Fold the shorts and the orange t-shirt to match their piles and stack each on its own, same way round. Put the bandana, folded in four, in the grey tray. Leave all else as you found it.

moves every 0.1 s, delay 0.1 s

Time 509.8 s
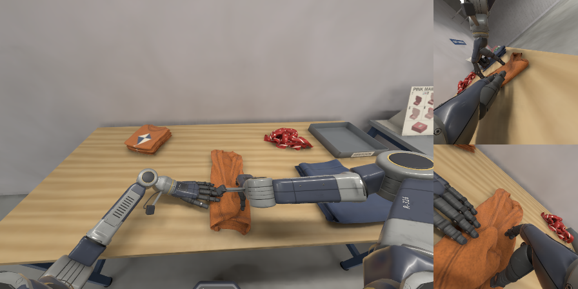C540 R528635332500600500500500600094t515492624i524601625m506601625r490540566l479539559e605564300 L485648328535594500406535500030t556396574i527356597m504347602r482355598l460377585e409621264 E500540

R507499499 L498500499
R507499499 L498500500
R507500499 L498500500
R507500499 L498499499
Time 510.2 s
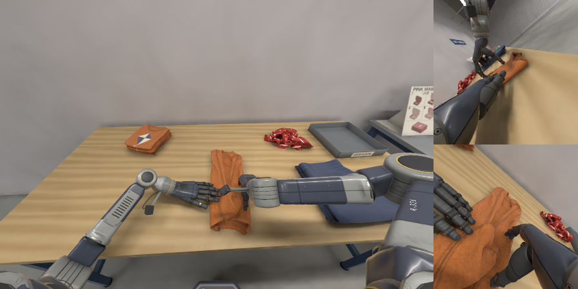C540 R531635332500600500500500600094t515492624i524601625m506601625r490540566l479539559e607564298 L484648328535594500406535500030t556396574i527356597m504347602r482355598l460377585e409621264 E500540

R507500499 L497500499
R508501499 L497500499
R508501499 L498500499
R507501499 L498501499
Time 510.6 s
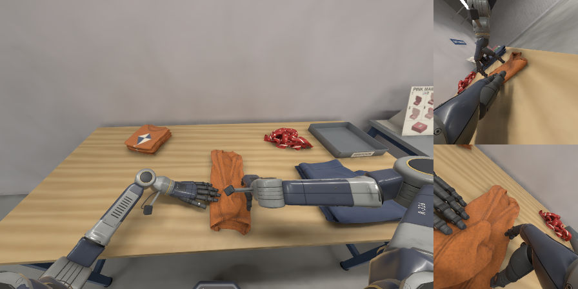C540 R534635332500600500500500600094t515492624i524601625m506601625r490540566l479539559e610563295 L483648328535594500406535500030t556396574i527356597m504347602r482355598l460377585e409621263 E500540

R507500499 L497501499
R507500499 L497501499
R505500499
hold
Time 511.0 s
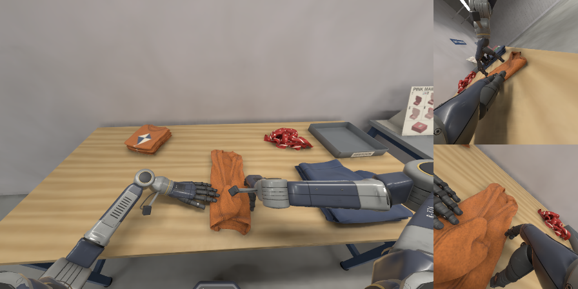C540 R537635332500600500500500600094t515492624i524601625m506601625r490540566l479539559e613563292 L481649328535594500406535500030t556396574i527356597m504347602r482355598l460377585e409621263 E500540

L500500499
R500499499
hold
R500495499 L500498499
R500490499 L501497499501500501500
R500486499500501499500 L502496499
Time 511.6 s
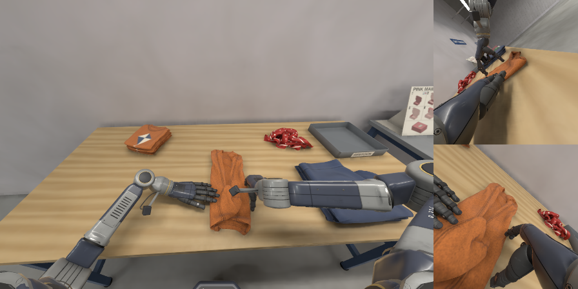C540 R538635332500600500500500600094t515492624i524601625m506601625r490540566l479539559e613563292 L481649328535594500406535500030t556396574i527356597m504347602r482355598l460377585e409621263 E500540

R500484499 L503496499
R494488499e496492505 L503498499500501500500
R486495499e489496513 L504500499
R480499500 L503502499
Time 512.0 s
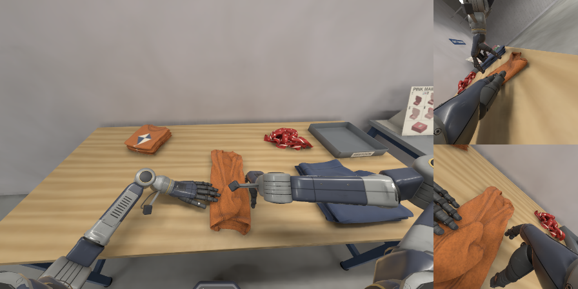C540 R537629332500600500501500600094t515492624i524601625m506601625r490540566l479539559e612559293 L482647328534594500406534501030t556396574i527356597m504347602r482355598l460377585e409621264 E500540

R479500500 L502503499
R486504499 L501504499
R495511499 L501504499
R499514499 L501503499
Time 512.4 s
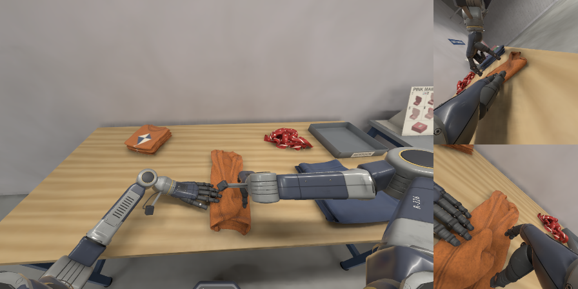C540 R529630332501600500501500600094t515492624i524601625m506601625r490540566l479539559e606561299 L484649328534594500406534501030t556396574i527356597m504347602r482355598l460377585e410621264 E500540

R500514498 L500503499
R500509498e499504501
R500504499e500498501
Re499498501
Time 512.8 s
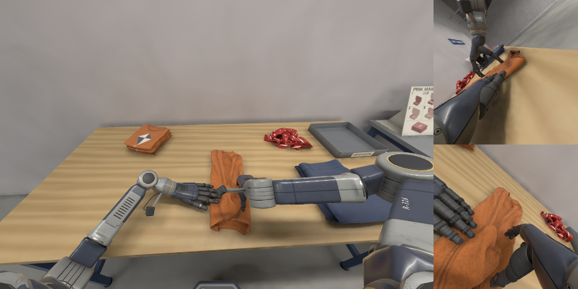C540 R529635332500600500501500600094t515492624i524601625m506601625r490540566l479539559e605565300 L484650328534594500406534501030t556396574i527356597m504346602r482355598l460377585e410622263 E500540

hold
hold
hold
hold
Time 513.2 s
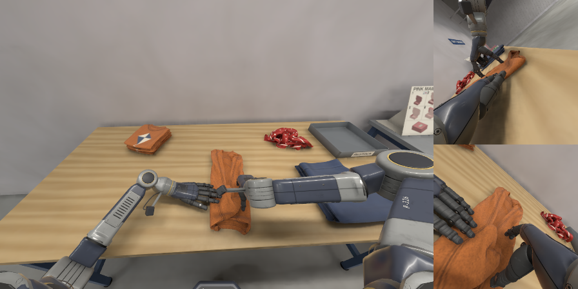C540 R529635332500600500501500600094t515492624i524601625m506601625r490540566l479539559e605563300 L484650328534594500406534501030t556396574i527356597m504346602r482355598l460377585e410622263 E500540

R500500499 L500501499
R500501499 L500503500
R500502499 L500504500
L500503499
R500501499 L499503499m500501501
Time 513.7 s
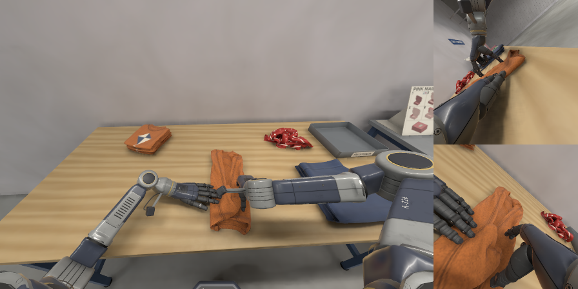C540 R529636332500600500501500600094t515492624i524601625m506601625r490540566l479539559e605564300 L484651328534594500406534501030t556396574i527356597m504346601r482355598l460377585e410622263 E500540

Li500501500
Li500501500
R500501500 L500501499i500501500m500502503
hold
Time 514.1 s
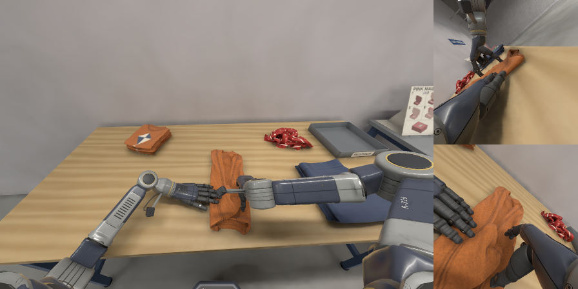C540 R529636332500600500501500600094t515492624i524601625m506601625r490540566l479539559e604564300 L483651328534594500406534501030t556396574i527356596m504345600r482355597l460377585e410622263 E500540

R500500499
L500501499m500503503
Li500501502m500503503
Lm500503503
Li500502502m500503504r500501500
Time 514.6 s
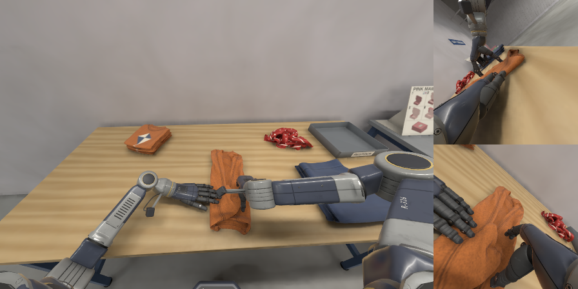C540 R529636332500600500501500600094t515492624i524601625m506601625r490540566l479539559e604564300 L483651328535594500406535501030t556396574i527356595m504346601r482355597l460377585e410622263 E500540

R500500499 L500502499i500502502
R500501499 Lm500504504
L499502499
R500501499 L499503499i500502503r501501501
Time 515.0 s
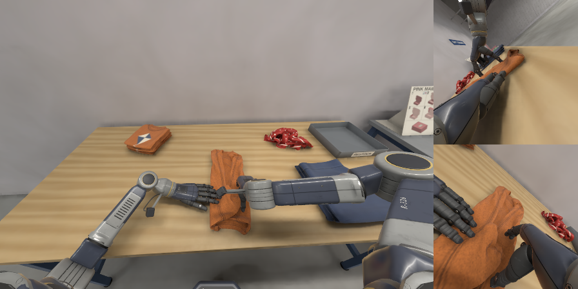C540 R529637332500600500501500600094t515492624i524601625m506602625r490540566l479539559e605565300 L483652328535594500406535501030t556396574i527356596m504346601r482355597l460377585e410622263 E500540

hold
R500501499 Lm500504505
Lr500500501
Rm500499500 Li501503503m501505506
hold
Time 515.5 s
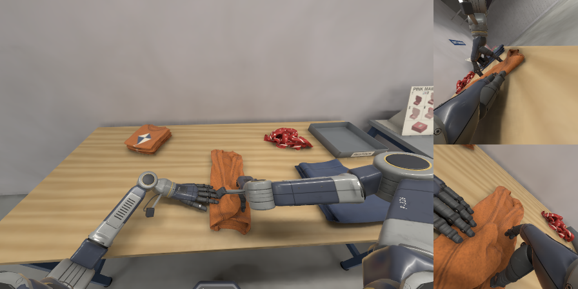C540 R529637332500600501501499600094t515492624i524601625m506602625r490540566l479539559e604565301 L483652328535594500406535501030t556396574i527356596m504346601r483355597l460377585e410623263 E500540

hold
R502501500t501500501m500499501 Li500503503m500505506r500501501
R505500499 L499503499m500506506
R507500499 L498502499
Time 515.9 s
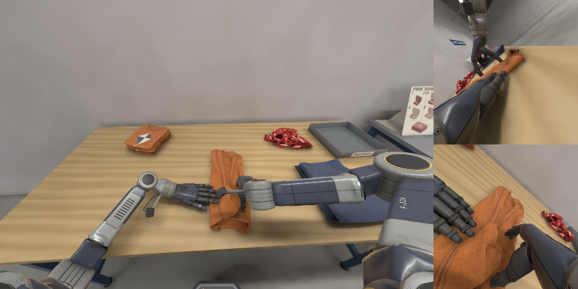C540 R529637332500600501501499600095t515492624i524601625m506601625r490540566l479539559e605565300 L483652328535594500406535501030t556396574i527356596m505346601r483355597l460377585e410623263 E500540

R508501499499500500500t500501500i500499500 L497502499i500503504
R508501500t499501500
R508501499m499499500 L497502500
R508502499 L497502500
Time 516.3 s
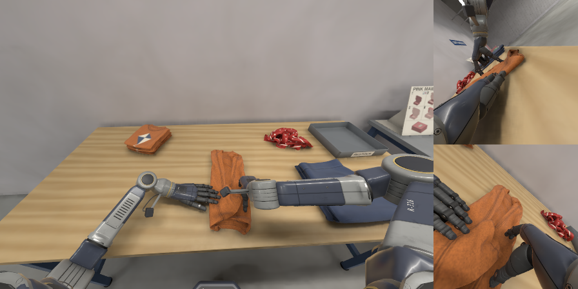C540 R532637332500600500501500600094t516492624i524601625m507601626r490540566l479539559e607564298 L483652328535594500406535501030t556396574i527356597m504346601r482355598l460377585e410623263 E500540

R508502499i500501500 L497502499m500506506
R509501500t498500500 L497503499
R509502500m498499500 L497503499
R508502499 L497502499
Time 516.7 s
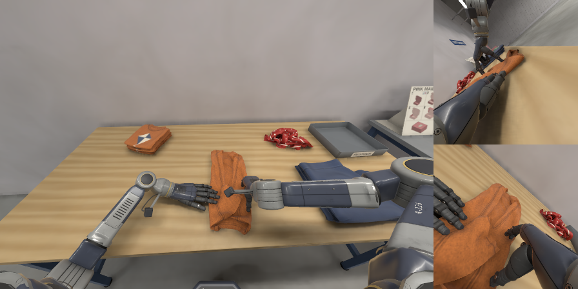C540 R535637332500600500501500600094t516493624i524601625m507601625r490540566l479539559e610564296 L482652328535594500406535501030t556396574i527356597m504347602r482355598l460377585e410623262 E500540

R508501499m499500500 L497502499
R507501500 L497503500i500504503m500505507
Ri499499501
Rt501500500 L498502499
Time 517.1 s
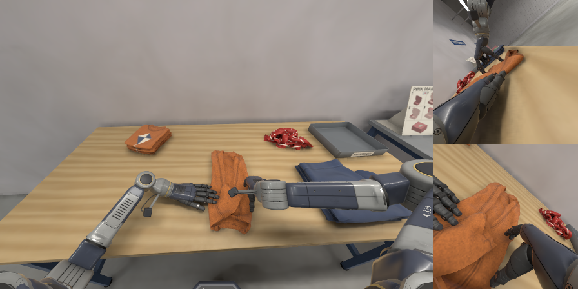C540 R537637332500600500500500600093t514493624i524602625m507600625r490540566l479539559e612564293 L481652328535594500406535501030t556396574i527356597m504346601r483355598l460377585e410622262 E500540

Rm499501500 Lm500504505
Li500503504m500503504
hold
Lm501503503
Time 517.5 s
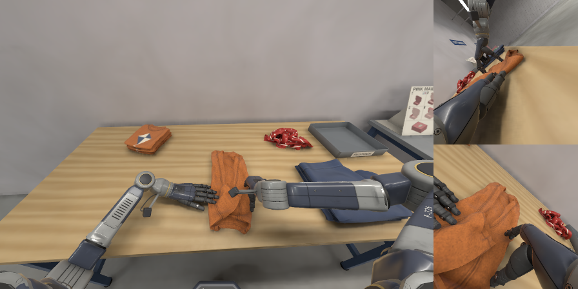C540 R538637332500600500500500600093t515493624i524601626m507601625r490540566l479539559e612563293 L481652328535594500406535501030t556396574i527357597m504346602r483355598l460377585e410622262 E500540

Ri498499500m498501501
R502498499t500507500i499495499m499492500 L500499500i500503503m501505504r499500500
R502491500499499500500t500511500i500491499m500488500 L500492500m500506505
R500482500500497500500t500510500i500490500m501489500 L501484499
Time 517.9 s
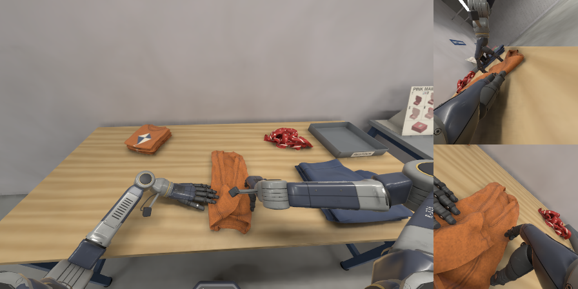C540 R538636332500600500500500600084t515497625i523597626m506596625r490540566l479539559e613563293 L481651328535594500406535501028t556396574i527358598m505347603r482355597l460377585e410622262 E500540

R499474499500495500500t500510500i500488500m501488500e505478494 L501476499500500502500i499501502
R499476498500492500500t500511500i500488500m500488500e504477492 L501477498500500502500i500498498m500499500r501500500
R500485498500488500500t500510500i500489500m500488500 L501486497i500497497m500498498
R499493497500486500500t500509500i500488500m500489500 L501494496m500497497
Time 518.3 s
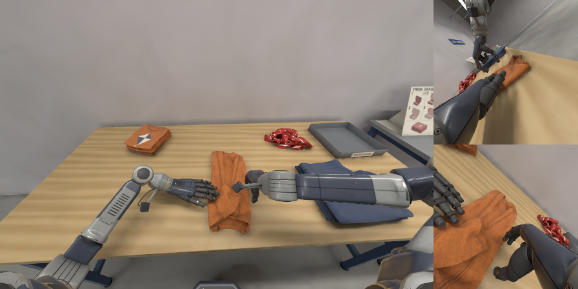C540 R538627332500600500490500600055t515511625i524582625m506580626r490540566l479539559e615556290 L481643328533595500405533501027t556396574i526358599m505350605r482355598l460377585e408620265 E500540

R499496495500484500500t500509500i500495500m500495500 L502497494m500497497
R498497491500483500500t500508500i500494500m500496500 L502499491
R498497489500482500500t501512498i500492499m500492498r500500499e507488486 L502499488
R497498487500482501500t500501500i500497500m500498500e506491486 L502499486
